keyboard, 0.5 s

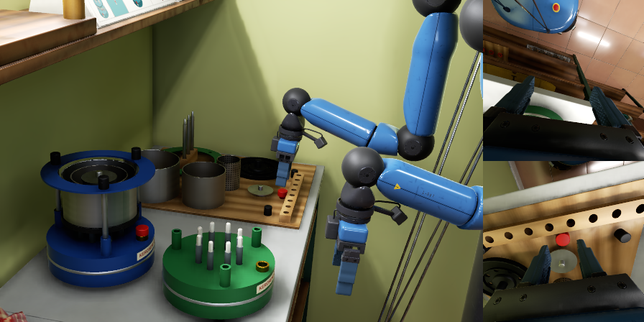R 147 650 1566, -9 100 2, -23 -1 -97, 46. L 226 619 1022, -6 100 0, -8 0 -100, 94. Base. Camera 719, 2 36 93, 100 -5 0

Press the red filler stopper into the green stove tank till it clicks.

R> d1 f10
